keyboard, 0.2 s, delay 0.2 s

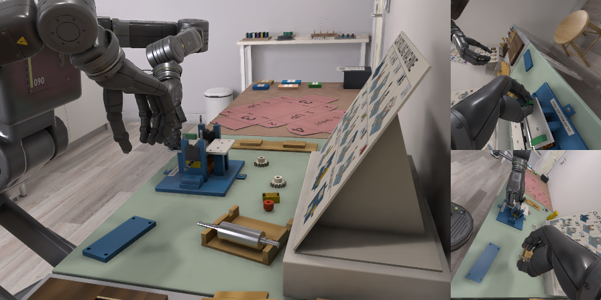R -152 210 640, 0 100 0, 52 0 86, 30, tips 15 25 125, 21 69 126, 4 69 125, -13 70 121, -28 72 110. L -128 309 910, 33 93 -14, 27 5 96, 5, tips 15 -36 124, 24 -55 126, 6 -56 125, -10 -40 59, -20 -37 55. Base. Camera 402, -2 34 94, 100 5 0

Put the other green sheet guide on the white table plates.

R> x1 L> z6 thumb 0 2 0 index 0 -2 0 middle 0 -2 0
